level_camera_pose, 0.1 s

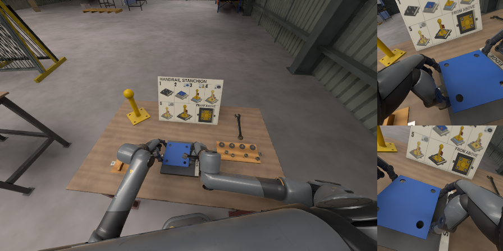R 17 615 308, -35 93 3, 20 4 98, 47, tips 17 3 123, 27 89 124, 6 44 75, -13 40 67. L -138 616 322, 36 93 -3, 0 -4 -100, 47, tips 17 -3 123, 27 -89 124, 6 -44 75, -13 -40 67. Base. Camera 1525, 0 77 64, 100 0 0
R504654327465593503520504598047t500500500i500500500m500500500r500500500 L465654331536593497500496400047t500500500i500500500m500500500r500500500 B500500500

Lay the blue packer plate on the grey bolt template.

R509654328465593504520504598046t502501500m500500501 L471654331536593497500496400046t501501500i500501501
